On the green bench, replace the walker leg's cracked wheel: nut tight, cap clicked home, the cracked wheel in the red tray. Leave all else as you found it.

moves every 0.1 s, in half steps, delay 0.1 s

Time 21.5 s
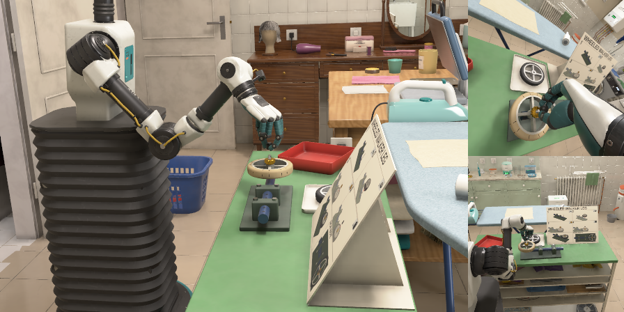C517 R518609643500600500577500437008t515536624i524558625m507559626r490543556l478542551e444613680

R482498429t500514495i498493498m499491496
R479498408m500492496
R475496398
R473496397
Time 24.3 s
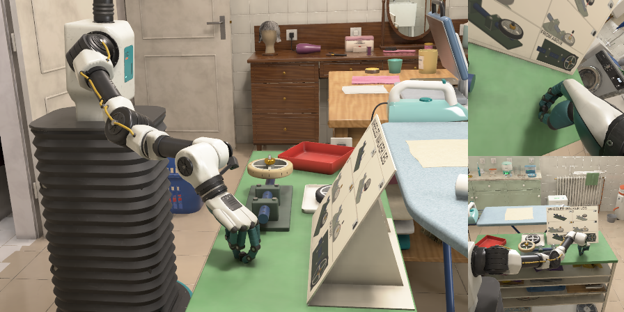C517 R497642546500600500578500437012t514533624i524559625m507561626r490543556l478542551e428589624

Rt500488500i501514500m500513500r500498504l501498502
Rt501486500i500512500m500513499r500499503l500499503
Rt501487499i500508500m500511499r500498507l501498506
Rt501491499i499502500m500503499r500500504l500500504
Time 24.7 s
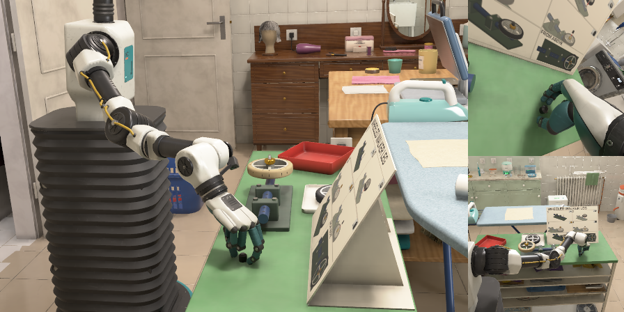C517 R497642546500600500578500437038t515520624i524572625m507575625r490542560l478540554e428589624

R498496503t500498500m500498500r500500504l500500502
Rt500504501m500496501r500500502l500500502
Rr500500502
Rt500505500
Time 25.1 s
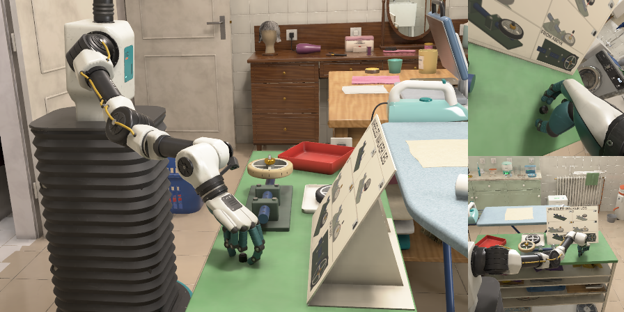C517 R497642546500600500578500437038t515519624i524572625m507572625r490541564l478540558e429588624

Rt500506499i500497500m500497499r500499501l501499501
Rt501513497i499493499m499494498r500499498l501500499
Rt501518496i499491498m499491497r500500497l501500497
Rt499497501i500503500m500502501r500500502l500500501
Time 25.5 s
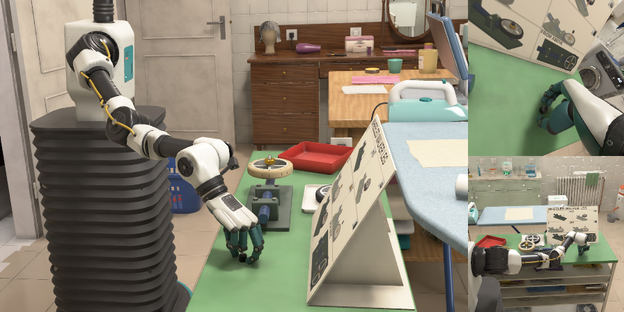C517 R497643546500600500578500437024t516528623i523567625m506568624r490541564l479539558e429588624

Rr500500502l500500502
hold
Rt500494501r500500501l500500501
Rm500501500
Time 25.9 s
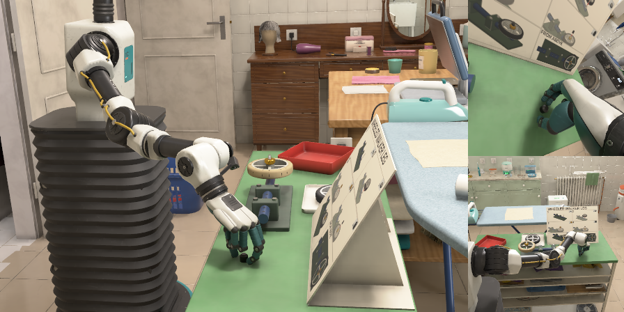C517 R497642546500600500578500437032t515524624i523572625m506571625r490541565l479539559e429588624

Rt500496500
hold
R498486503
R498468499t500498501
R499440497500504500500t500498500i500502500m500503500
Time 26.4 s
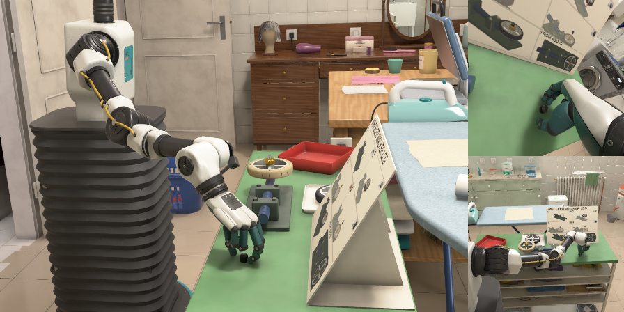C517 R497640545500600500578500437036t515520624i523572625m506571625r490541566l479539560e429588624

R500414500500510500500t500499500
R497398505500516500500
R497394510500518500500
R501404526500522500500
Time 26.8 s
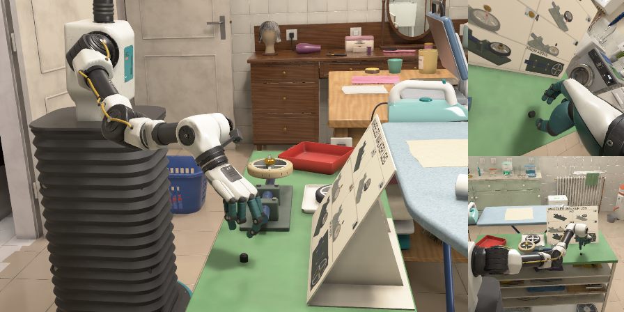C517 R497621545500600500571500430040t515519624i523574625m506574625r490541566l479539560e426586621

R507422554500524500500
R515450579500524500500
R519476596500522500500
R520492601502520501500
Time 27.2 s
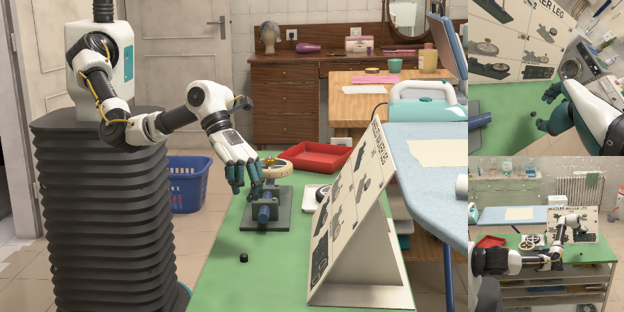C517 R500609560501600499557499418040t515519624i523574625m506574625r490541566l479539560e425592624

R519498603502520501500
R520500606502520501500
R521500604502518501500
R521498604502518501500
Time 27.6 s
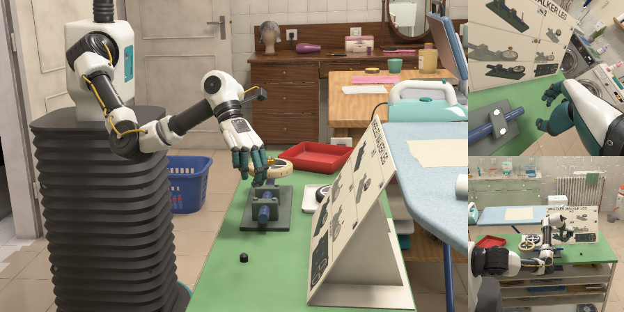C517 R505610581501600499545499411040t515519624i523574625m506574625r490541566l479539560e430601635

R521498604502520501500
R522498607502520501500
R521498604499518502500
R521500604499518502500
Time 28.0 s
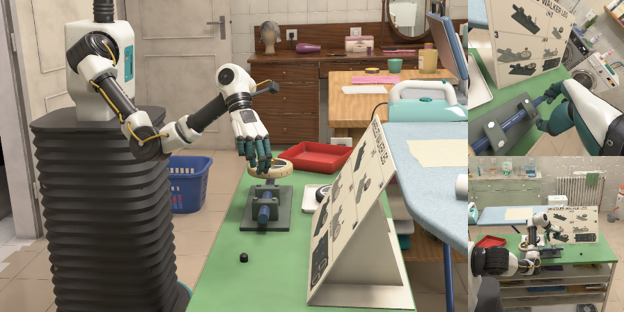C517 R509609603501600499531499405040t515519624i523574625m506574625r490541566l479539560e441607653

R521500604502520501500
R521498604502520501500
R519498603502520501500
R519498600500518500500
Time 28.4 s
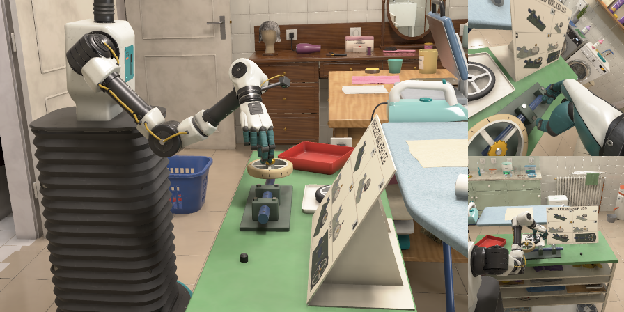C517 R514610625500600500516500401040t515519624i523574625m506574625r490541566l479539560e449608673

R520496599500518500500
R515496584500516500500
R510498560500512500500
R507498535
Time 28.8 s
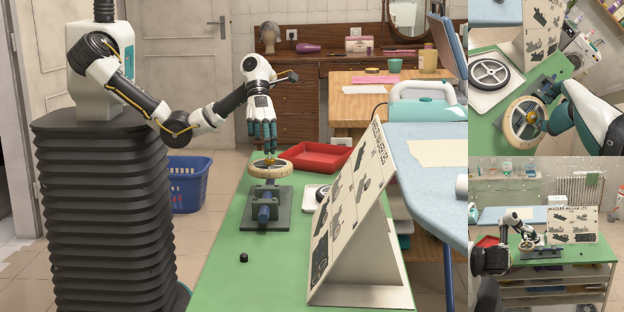C517 R518610642501600499505499400040t515519624i523574625m506574625r490541566l479539560e453605689

R502496515502502501500
hold
hold
hold
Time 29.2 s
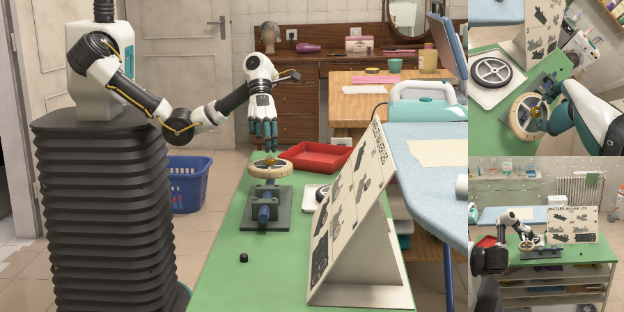C517 R518610644500600500504500400040t515519624i523574625m506574625r490541566l479539560e454605690

R498510503500504500500
R498524503500508500500
R499534502500510500500
R499532502500510500500
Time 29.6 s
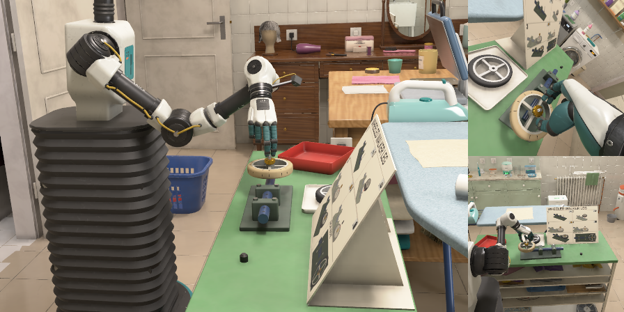C517 R518615644500600500499500400040t515519624i523574625m506574625r490541566l479539560e452606690

R499526502
R498520503t500505500i500496500m500495500
R498510503
Rt500505500i500496500m500495500
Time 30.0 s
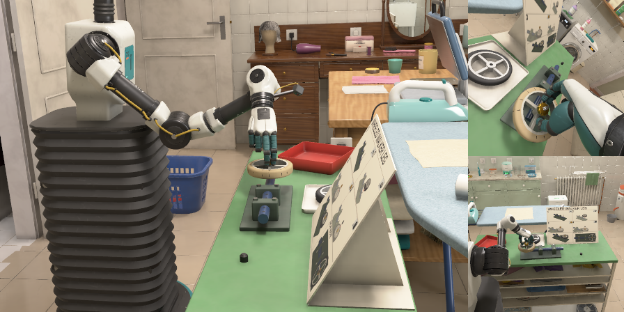C517 R518620644500600500496500400033t515522624i523571625m506571625r490541566l479539560e451608690

R499496502t500504500i500496500m500495500
Rt500504500i500496500m500495500
Rt500504500i500496500m500495500
Rt500504500i500501500m500501500
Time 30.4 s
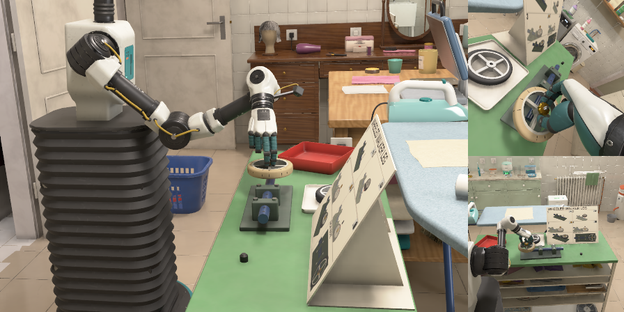C517 R518620644500600500496500400025t515527624i524567625m506566626r490541566l479539560e451608690

Rt501500500i501500500m500499500
Rt501512496i499494498m500493497r500500499l500500499
Rt502524492i498487497m499486495r500500497l501500497
R499496502500498500500t503531487i498483495m499482492
R499496502498488499500i498484495r500500497l501501497
